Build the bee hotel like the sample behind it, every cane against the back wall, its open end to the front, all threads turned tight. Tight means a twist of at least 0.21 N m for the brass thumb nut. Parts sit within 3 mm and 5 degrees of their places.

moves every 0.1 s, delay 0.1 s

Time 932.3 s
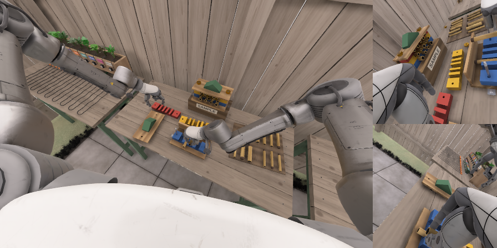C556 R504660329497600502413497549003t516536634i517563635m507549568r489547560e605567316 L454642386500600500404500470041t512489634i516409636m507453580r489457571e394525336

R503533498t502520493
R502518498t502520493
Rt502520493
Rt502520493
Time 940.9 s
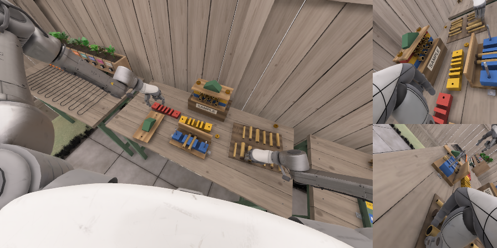C556 R595687314503599517407496537009t516533634i516569636m507547580r489543571e650576247 L453642387500600500404500470041t512489634i516409636m507453580r489457571e393525337

Rt501518494i503482493m500500496r500500497
Rt502521493i503481493r500500497
Rt502521493i503481493m500500497r500500497
Rt501520493m500500497r500500497
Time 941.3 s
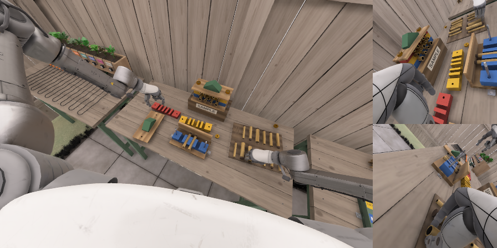C556 R595687314503599517407496537006t516534634i517566635m507547577r489544569e650576247 L453642387500600500404500470041t512489634i516409636m507453580r489457571e393525337

Rt501520493m500500497r500500497
Rt501520493m500500497r500500497
R500498499t501520493m500500497r500501497
R500488499t501520493m500500497r500501497
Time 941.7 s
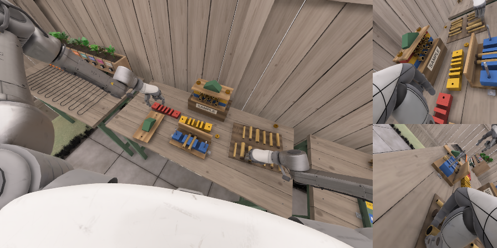C556 R595687314503599517407496537006t516534634i517566635m507547574r489544565e650576247 L453642387500600500404500470041t512489634i516409636m507453580r489457571e394525337

R498476500t501520493m500500497r500501497
R489463502t501520493m500500497
R477456504500501500500t501520493m500501497r500501498
R460458508500503500500t501520493
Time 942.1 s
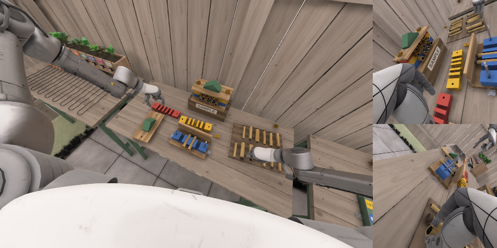C556 R594678314503599517407496537006t516535634i517566635m507547570r489545562e651568248 L453642387500600500404500470041t512489634i516409636m507453580r489457571e393525337

R447465512500504500500t501520493r500502499
R441471514500504500500t501520493
R440473514499503501500t501520493e483489554
R439475513500503501500t501520493
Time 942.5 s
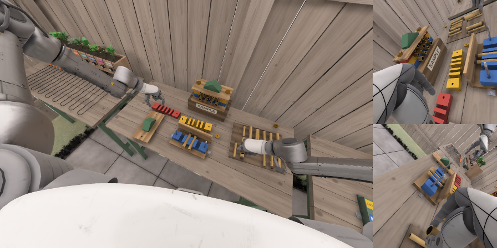C556 R575663319504598517409496542007t516535634i517566635m507548568r489547560e650559262 L453642387500600500404500470041t512489634i516409636m507453580r489457571e394525337

R438477513t501520493
R437483512500502500500t501520493
R436486513500502500500t501520493e462507557
R435491513500502500500t501520493e457511555
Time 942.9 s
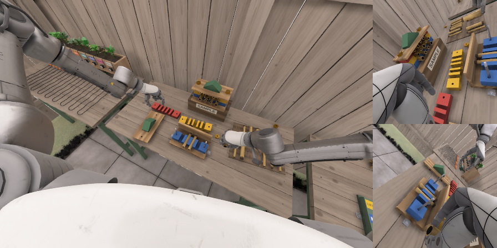C556 R549654325504599516411496545007t516535634i517566635m507548568r489547560e640558284 L453642386500600500404500470041t512489634i516409636m507453580r489457571e394525337

R435494513t501520493e453513551
R435497512501501501500t501520493e449514547
R435497512t501520493
R435498512501501500500t501520493
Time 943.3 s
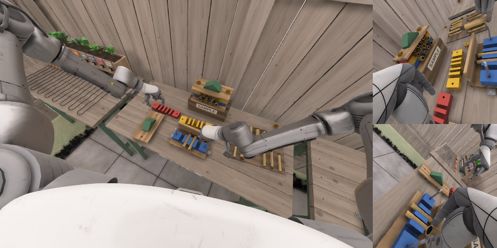C556 R522652330504599516412496547007t516535634i517566635m507548568r489547560e621562306 L454642386500600500404500470041t512489634i516409636m507453580r489457571e394525336

R436499512t501520493
R439507511t501520493e442516525
R445518511501501501500t501520493e446522517
R465535507t501520493e463535503
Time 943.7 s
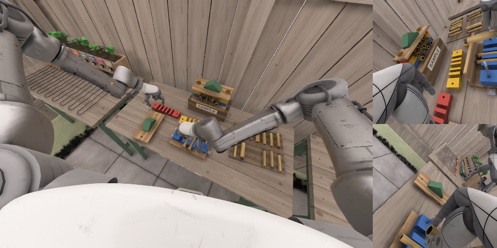C556 R496653336505599516412497548007t516535634i517566635m507548568r489547560e596568320 L454642386500600500404500470041t512489634i516409636m507453580r489457571e394525336

R486548502t501520493e483544491
R499547499t501520493
R503535499t501520493
R504519499t501520493
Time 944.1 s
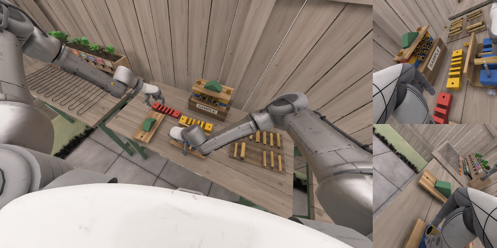C556 R486669338505599516413497549007t516535634i517566635m507548568r489547560e586583319 L454642386500600500404500470041t512489634i516409636m507453580r489457571e394524336

Rt501520493
R501501499500500500500t501520493
Rt501520493
Rt501520493
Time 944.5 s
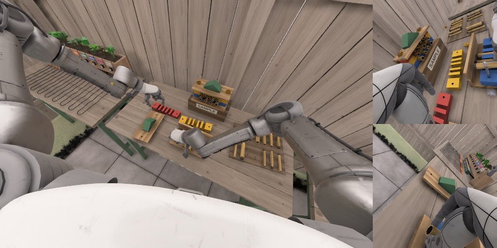C556 R486675338505599516413496549007t516535634i517566635m507548568r489547560e586587317 L454641386500600500404500470041t512489634i516409636m507453580r489457571e394525336

Rt501520493
R501499499t501520493
R501499499t501520493
Rt501520493
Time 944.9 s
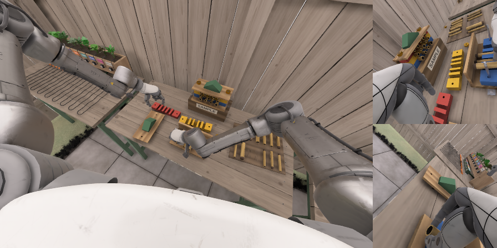C556 R486675338505599516413496549007t516535634i517566635m507548568r489547560e586587317 L454641386500600500404500470041t512489634i516409636m507453580r489457571e394524336

Rt501520493
Rt501520493
Rt501520493
Rt501520493
R501501498501501500500t501520493
R501506498502502499500t501520493
R501511498t501520493
R501513499t501520493
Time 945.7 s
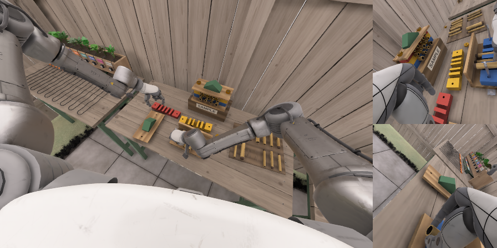C556 R487676338506598517414496550007t516535634i517566635m507548568r489547560e585589316 L454641386500600500404500470041t512489634i516409636m507453580r489457571e394525336

R502512501501500500500t501520493
R503508504t501520493
R503504504t500510497i501490497
Rt500499500i500499500
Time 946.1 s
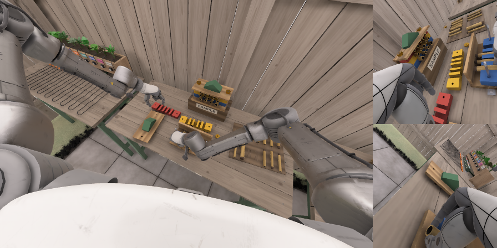C556 R487681339506598518414496550007t516535634i517566635m507548568r489547560e585593314 L454641386500600500404500470041t512489634i516409636m507453580r489457571e394524336

Ri500501500
hold
Rt500500499i500501500
Rt500499500i500501500
Ri500502500
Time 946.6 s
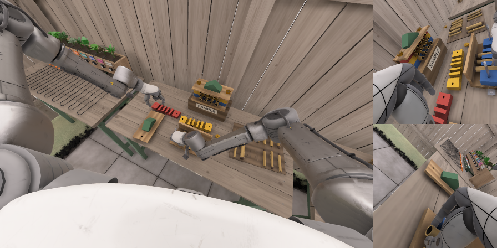C556 R487681339506598518414496550010t516532634i517569635m507548568r489547560e585593314 L454641386500600500404500470041t512489634i516409636m507453580r489457571e394525336

R501499499t500499500
Rt500499500i500501500m500500502r500499502
Rt500498500i500501500m500499506r500498505
Rm500500505r500499506
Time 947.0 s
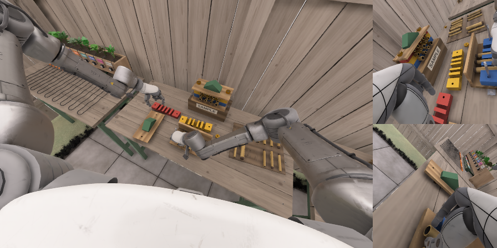C556 R487681340506598518414496550012t515531634i517570635m507548568r489547560e585593314 L454642386500600500404500470041t512489634i516409636m507453580r489457571e394525336

Rm500497506r500499506
R501499499m500498505r500499506
R501493499e499492505
R501484498r500499503e500485508
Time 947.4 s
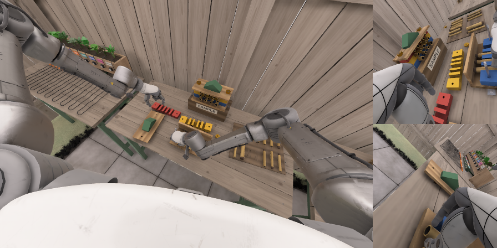C556 R487681340506598518414496550013t515530634i517571635m507546575r489545568e585593314 L454641386500600500404500470041t512489634i516409636m507453580r489457571e394525336

R500470497m500501502e502476511
R499456495e503467514
R505448493500503500500e509463513
R519448492499508500500m499501502e519465507
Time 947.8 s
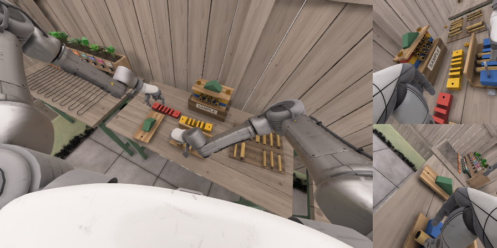C556 R487670339506598519414495550013t515530634i517571635m507546578r489544571e586584318 L454642386500600500404500470041t512489634i516409636m507453580r489457571e394525336

R536460492499514500500e531476497
R552479493499520501500e541492485
R562493495499524501500e547503476
R566498496499525501500e547504472
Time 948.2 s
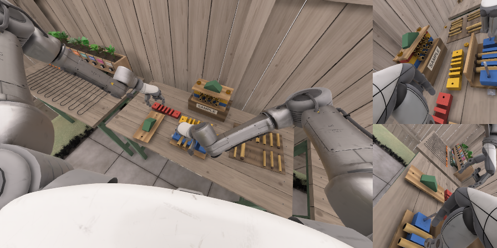C556 R500654336508598516424495565013t515530634i517571635m506547580r489544571e599574317 L454642386500600500404500470041t512489634i516409636m507453580r489457571e394525336

R566499496499525501500e546503469
R565500496499525501500e544501467
R565500496499526500500e541500466
R564501496499528500500e536500467
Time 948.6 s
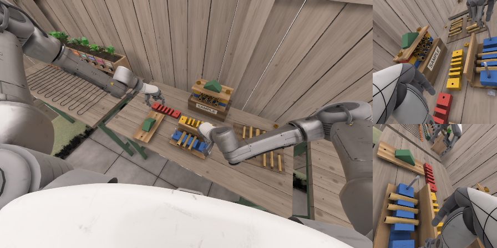C556 R526653335510599511452495587013t515530634i517571635m506547580r489544571e618576304 L454642386500600500404500470041t512489634i516409636m507453580r489457571e394525336

R559503498499529501500i500501500e528501470
R552504499500530501500e520504475
R544505500500531501500e512507482
R535506501500531501500i499500500e504512489
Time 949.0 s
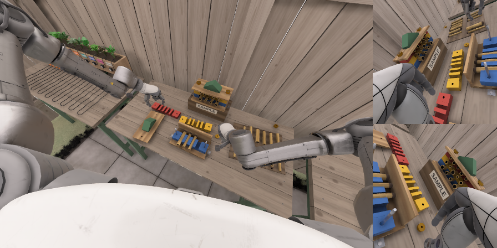C556 R550654334511599505490496599014t515530634i517572635m506547580r489544571e630576292 L453642386500600500404500470041t512489634i516409636m507453580r489457571e394525337

R528507502500531501500e499514494
R523507502500531501500e495517497
R521508502501531501500e492518498
R521508503501531501500e491518499
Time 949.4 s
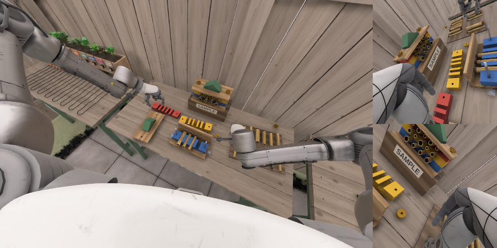C556 R563656335510600500533496594014t515530634i516573635m506547580r489544571e631581287 L454641386500600500404500470041t512489634i516409636m507453580r489457571e394525337

R521508503501531501500e491518499
R520508502501531501500e491519498
R520508502501531500500e491518498
R521508502501531500500e491517498
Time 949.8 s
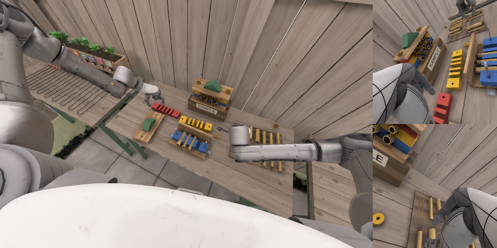C556 R571659336507600498570497571014t515530634i516573635m506547580r489544571e629588286 L454641386500600500404500470041t512489634i516409636m507453580r489457571e394525336

R521508502502531500500e491517498
R520507502502531500500e491516497
R520507502502531500500e490516498
R520507502502530500500e491512500
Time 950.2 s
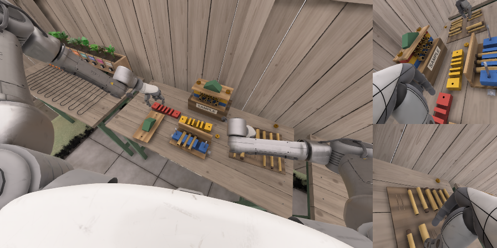C556 R579662338505600497594497533014t515530634i516573635m506547580r489544571e626595284 L454642386500600500404500470041t512489634i516409636m507453580r489457571e394525336

R520507502502530500500e494502506
R520507502502530499500e496494511
R519512502501529499500e494498509
R517522502501526500500e490508504
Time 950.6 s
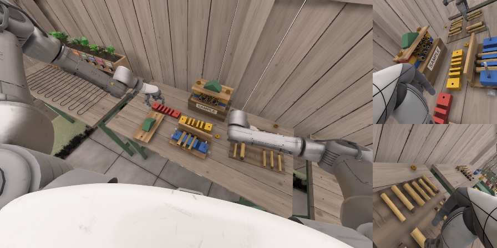C556 R587666339503600498599496490014t515530634i516573635m506547580r489544571e624596285 L454641386500600500404500470041t512489634i516409636m507453580r489457571e394525336

R512528501501518500500
R506528499501509499500
R502519499
R500509498
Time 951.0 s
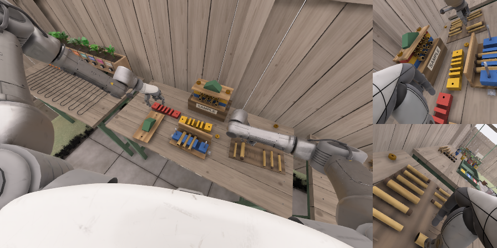C556 R592676340504600498593496463014t515530634i516573635m506547580r489544571e620601286 L453642386500600500404500470041t512489634i516409636m507453580r489457571e393525336

hold
hold
hold
R500507501
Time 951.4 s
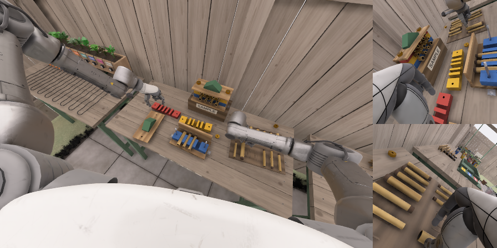C556 R593679340504600499593496463014t515530634i516573635m506547580r489544571e619602285 L454642386500600500404500470041t512489634i516409636m507453580r489457571e394525336

R500514503
R500518502
R500517500
R500511499
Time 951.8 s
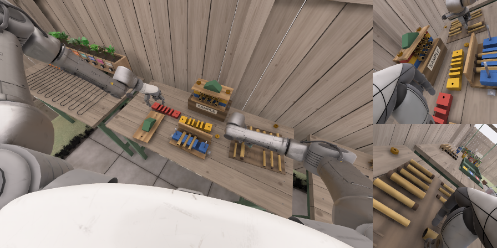C556 R592684341504600498593496463014t515530634i516573635m506547580r489544571e617604286 L454642386500600500404500470041t512489634i516409636m507453580r489457571e394525336

hold
hold
Ri500499500
Rt500503500i500496500
hold
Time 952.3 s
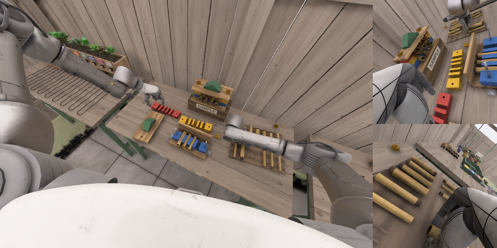C556 R592687341504600499593496463014t515530634i516572635m506547580r489544571e615605286 L454642386500600500404500470041t512489634i516409636m507453580r489457571e394525336

Rt500503500i500495500
Rt500503500i500495500
Ri500495500
Rt500499500i500498499
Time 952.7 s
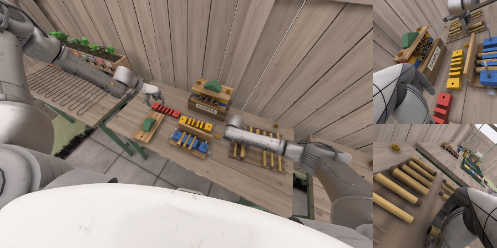C556 R592687341504600499593496463009t516532634i516568636m506547580r489544571e615605286 L454642386500600500404500470041t512489634i516409636m507453580r489457571e394525336

Rt500507498i501491497m500500499r500500499
Rt501516495i503484494m500500496r500500497
Rt502522493i503481493
Rt502521493r500500497
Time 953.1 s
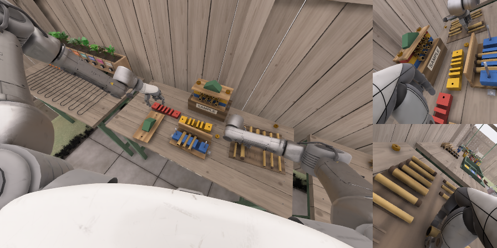C556 R592687341504600499593496463008t516533634i517566635m506547579r489544570e615605286 L454642386500600500404500470041t512489634i516409636m507453580r489457571e394525336

Rt502520493i503481493m500500497r500500497
Rt501520493m500500497r500500497
Rt501520493m500500497r500500497
Rt501520494m500500497r500501497
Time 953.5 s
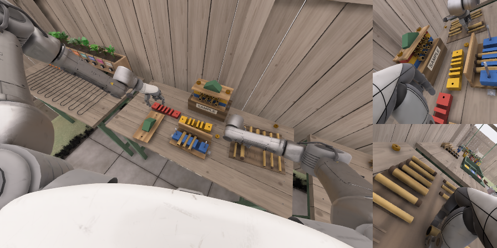C556 R592687341504600499593496463007t516534633i517566635m507547575r489544566e615605286 L454642386500600500404500470041t512489634i516409636m507453580r489457571e394525336

Rt501519494m500500497r500501497
Rt501520494m500500497r500501497
Rt501520493m500500497
Rt501520493m500500497r500501498
